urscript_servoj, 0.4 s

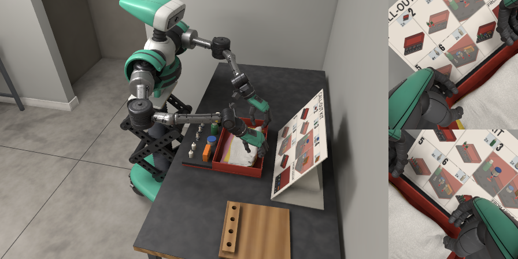R joints 87 75 -80 89 90 -50 4, 580 -395 90, 2 10 -100, 98 18 3, 27, tips 15 26 124, 21 68 125, 4 67 125, -13 68 122, -27 70 109. L joints 95 -11 -90 58 54 -67 67, 578 -211 88, 2 -9 -100, -98 18 -3, 27, tips 15 -26 125, 21 -67 126, 4 -68 125, -13 -68 122, -28 -69 109. Torso joints 234. Base. Camera 636 -1358 975, -24 74 -63, 96 27 -5
servoj([1.5103, 1.3127, -1.3933, 1.5543, 1.5734, -0.8734, 0.0656]) # right
rq_move(184) # right
set_thumb([0.015, 0.026, 0.124]) # right
set_index([0.021, 0.068, 0.125]) # right
set_middle([0.004, 0.067, 0.125]) # right
set_ring([-0.013, 0.068, 0.122]) # right
set_little([-0.027, 0.070, 0.109]) # right
servoj([1.6522, -0.1961, -1.5679, 1.0059, 0.9424, -1.1608, 1.1765]) # left
rq_move(184) # left
set_thumb([0.015, -0.026, 0.125]) # left
set_index([0.021, -0.067, 0.126]) # left
set_middle([0.004, -0.068, 0.125]) # left
set_ring([-0.013, -0.068, 0.122]) # left
set_little([-0.028, -0.069, 0.109]) # left
set_torso([0.234])
set_base([0.000, 0.000, 0.0000])

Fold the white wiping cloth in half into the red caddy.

servoj([1.5474, 1.3264, -1.3562, 1.5710, 1.5802, -0.9473, 0.0725]) # right
rq_move(172) # right
set_thumb([0.015, 0.022, 0.124]) # right
set_index([0.021, 0.071, 0.125]) # right
set_middle([0.004, 0.071, 0.125]) # right
set_ring([-0.013, 0.072, 0.122]) # right
set_little([-0.027, 0.074, 0.109]) # right
servoj([1.6912, -0.1787, -1.5272, 1.0426, 0.9634, -1.2124, 1.1639]) # left
rq_move(178) # left
set_thumb([0.015, -0.024, 0.125]) # left
set_index([0.021, -0.069, 0.126]) # left
set_middle([0.004, -0.070, 0.125]) # left
set_ring([-0.013, -0.070, 0.122]) # left
set_little([-0.028, -0.072, 0.109]) # left
set_base([0.000, 0.000, -0.0002])
